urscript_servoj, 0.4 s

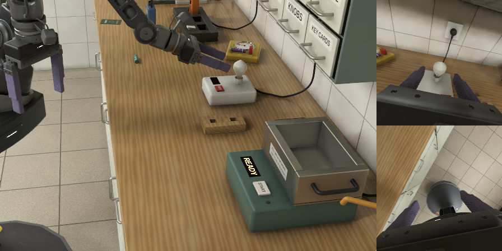R joints -43 14 -3 99 -15 80 44, 391 2 216, 0 0 -100, 0 -100 0, 110. L joints -2 13 -43 121 6 -31 -11, 535 599 121, 70 59 -39, 65 -76 0, 76. Torso joints 556. Camera 1221 -664 794, -45 71 -54, 83 56 3
servoj([-0.7497, 0.2524, -0.0510, 1.7253, -0.2563, 1.4020, 0.7720]) # right
rq_move(0) # right
servoj([-0.0341, 0.2287, -0.7456, 2.1130, 0.1003, -0.5381, -0.1869]) # left
rq_move(79) # left
set_torso([0.556])

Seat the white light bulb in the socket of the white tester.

servoj([-0.7491, 0.2538, -0.0513, 1.7241, -0.2565, 1.4008, 0.7712]) # right
servoj([-0.1606, -0.0512, -0.7716, 2.3266, 0.3148, -0.5787, -0.5399]) # left
rq_move(0) # left
